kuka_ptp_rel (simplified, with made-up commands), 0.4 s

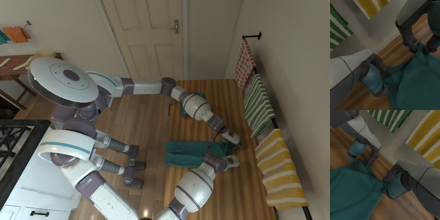R joints 92 38 -76 91 44 -57 44, 855 -99 830, 4 2 -100, 96 27 4, 0, tips 23 51 151, 30 70 155, 6 68 153. L joints 87 28 -68 81 38 -61 41, 891 49 803, 3 -1 -100, -97 23 -3, 51, tips 21 -22 153, 30 -94 155, 6 -94 155. Torso joints 435. Base. Camera 610 -421 1886, -14 57 -81, 99 8 -12

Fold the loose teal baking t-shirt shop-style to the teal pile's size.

L: PTP_REL {A1 -0.29, A2 0.35, A3 0.04, A4 0.85, A5 -0.30, A6 -0.28, A7 0.40}
L: GRIP(48.4)
L: SET_thumb({thumb_x -0.5, thumb_y -1.9, thumb_z -0.2})
L: SET_index({index_x 0.1, index_y 0.7, index_z 0.0})
L: SET_middle({middle_x 0.0, middle_y 2.0, middle_z 0.1})
